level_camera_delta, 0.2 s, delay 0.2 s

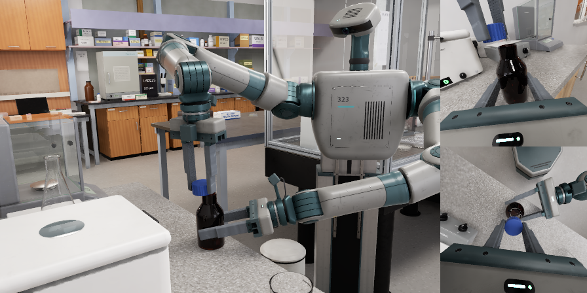R -51 278 860, 4 100 5, 84 0 -54, 45. L -47 395 883, -98 21 6, 6 0 100, 69. Camera 1351, -1 21 98, 100 3 0

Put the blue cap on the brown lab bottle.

R510509515514499491490 L500500500500500500490
